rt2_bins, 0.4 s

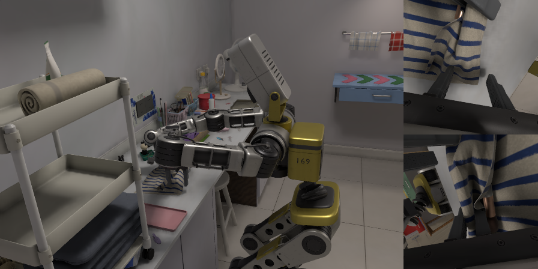R 424 20 786, -73 6 -68, 68 -5 -73, 14. L 408 121 799, -1 0 -100, -100 -8 1, 60. Base. Camera -159 1219 1492, 35 -86 -37, -93 -36 -6

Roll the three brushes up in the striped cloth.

0 128 128 128 128 128 128 237 131 128 123 128 128 128 117 128 128 128
